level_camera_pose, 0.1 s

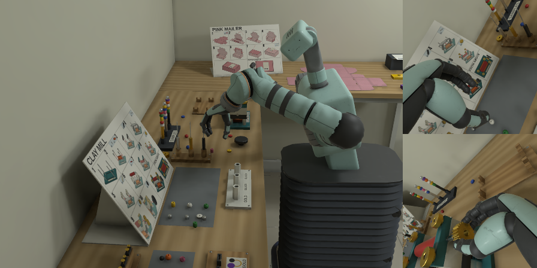R 160 689 1900, -11 1 -99, -91 41 10, 23, tips 12 22 104, 20 57 105, 5 58 105. L 34 555 1168, 0 100 0, 86 0 -51, 40, tips 12 -13 104, 20 -66 105, 5 -66 105. Base. Camera 783, -1 43 90, 100 2 0
R540672725489501401409541510023t500500500i500500500m500500500 L509639542500600500586500449040t500500500i500500500m500500500 B500500500

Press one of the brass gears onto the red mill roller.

R540672724488501401409540511008t503528489i498486496m499485494
